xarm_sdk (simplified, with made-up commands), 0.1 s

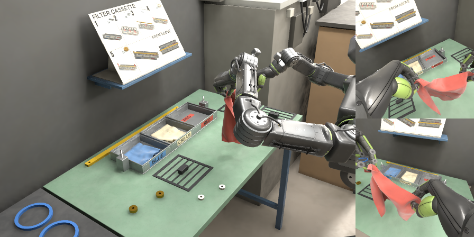R 475 -103 247, 7 54 -84, 100 -6 4, 0, tips 15 45 121, 23 56 124, 6 54 123, -10 43 56, -22 42 51. L 518 53 310, 2 -32 -95, -99 14 -7, 0, tips 16 -43 122, 24 -57 125, 5 -56 124, -10 -43 56, -22 -42 51. Base. Camera -1 1255 915, 47 -74 -48, -86 -51 -5
right.set_servo_cartesian([475.2, -102.9, 246.5, 177.1, -32.7, 88.0])
right.set_gripper_position(0)
right.move_thumb(14.5, 44.8, 121.4)
right.move_index(22.6, 55.6, 124.3)
right.move_middle(6.1, 53.8, 123.4)
right.move_ring(-9.8, 42.8, 55.7)
right.move_little(-21.8, 41.6, 51.0)
left.set_servo_cartesian([517.7, 53.3, 310.1, -176.0, -18.3, -99.3])
left.set_gripper_position(0)
left.move_thumb(15.6, -43.5, 121.9)
left.move_index(23.9, -57.1, 124.5)
left.move_middle(5.4, -55.8, 124.1)
left.move_ring(-10.1, -42.8, 56.0)
left.move_little(-21.7, -41.6, 51.1)
base.move(0.0, 0.0, 0.0)

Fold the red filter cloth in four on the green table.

right.set_servo_cartesian([474.8, -117.4, 257.8, 177.8, -28.4, 88.7])
right.move_thumb(17.7, 63.1, 112.6)
right.move_index(21.2, 45.2, 120.0)
right.move_middle(5.4, 44.7, 118.9)
right.move_ring(-10.7, 42.5, 55.8)
right.move_little(-21.4, 41.4, 51.4)
left.set_servo_cartesian([512.7, 48.1, 302.2, -176.8, -20.7, -100.6])
left.move_thumb(17.8, -64.3, 111.9)
left.move_index(21.6, -46.1, 120.1)
left.move_middle(5.2, -45.2, 118.7)
left.move_ring(-10.6, -42.5, 56.2)
left.move_little(-21.3, -41.6, 51.0)
base.move(0.2, 0.1, 0.0)
